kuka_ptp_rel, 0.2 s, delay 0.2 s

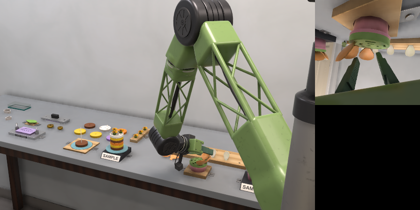R joints -18 43 118 -89 61 -44, 826 23 70, 40 -79 -46, 74 58 -33, 46. Torso joints 571. Base. Camera -390 433 695, 93 -16 -32, -17 -99 2

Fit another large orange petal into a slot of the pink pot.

PTP_REL {A1 0.00, A2 -0.28, A3 -0.03, A4 0.17, A5 0.01, A6 -0.36}
